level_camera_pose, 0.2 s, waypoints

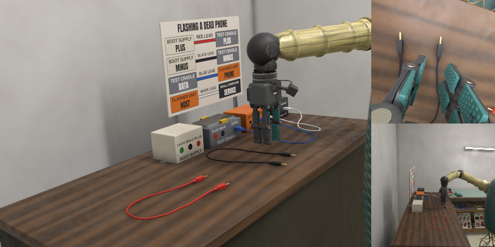R 194 320 1106, 0 100 1, -67 0 -74, 32. Base. Camera 400, -2 24 97, 100 8 0
R549580527500600501433500426032 B500500500

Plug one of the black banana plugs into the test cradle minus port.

R549580523500600500445500416032
